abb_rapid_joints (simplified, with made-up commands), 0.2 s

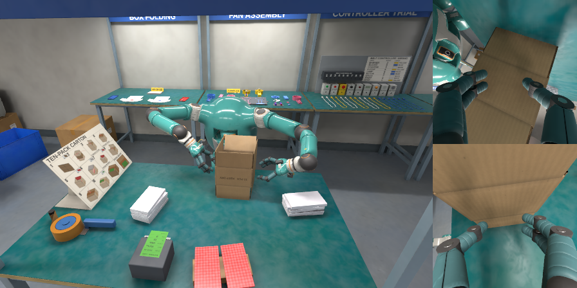R joints 127 62 -83 94 126 -48 56, 577 19 131, 7 71 -70, 99 -11 -1, 58, tips 0 -38 145, 12 37 147, -12 37 146. L joints 108 76 -72 57 -26 101 17, 565 269 131, -29 -82 -50, 93 -11 -35, 60, tips 0 39 145, 12 -38 146, -12 -38 147. Torso joints 292. Base. Camera 1513 285 765, -86 -22 -46, -24 97 -1
T_ROB_R: MoveAbsJ [126.7,62.3,-82.9,93.6,126.1,-47.7,55.6], v10, fine, tool0;
T_ROB_R: g_MoveTo 58.4;
T_ROB_R: Set_thumb [0.0,-38.4,145.4];
T_ROB_R: Set_index [11.5,37.2,146.8];
T_ROB_R: Set_middle [-11.5,37.0,146.2];
T_ROB_L: MoveAbsJ [107.7,75.7,-71.7,56.8,-25.8,100.8,17.0], v10, fine, tool0;
T_ROB_L: g_MoveTo 59.6;
T_ROB_L: Set_thumb [0.0,39.1,145.0];
T_ROB_L: Set_index [11.5,-37.5,146.4];
T_ROB_L: Set_middle [-11.5,-37.6,146.6];
Set_torso [292.3];
Set_base [0.0,0.0,0.0];

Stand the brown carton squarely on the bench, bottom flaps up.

T_ROB_R: MoveAbsJ [127.0,61.3,-83.1,93.4,125.6,-47.3,56.5], v40, fine, tool0;
T_ROB_R: g_MoveTo 58.8;
T_ROB_R: Set_thumb [0.0,-38.6,145.4];
T_ROB_R: Set_index [11.5,37.3,146.7];
T_ROB_R: Set_middle [-11.5,37.4,146.3];
T_ROB_L: MoveAbsJ [107.7,75.6,-71.5,57.9,-25.9,99.7,17.6], v40, fine, tool0;
T_ROB_L: g_MoveTo 60.1;
T_ROB_L: Set_thumb [0.0,39.5,145.4];
T_ROB_L: Set_index [11.5,-37.5,146.0];
T_ROB_L: Set_middle [-11.5,-38.1,146.7];
Set_base [0.1,0.0,0.0];
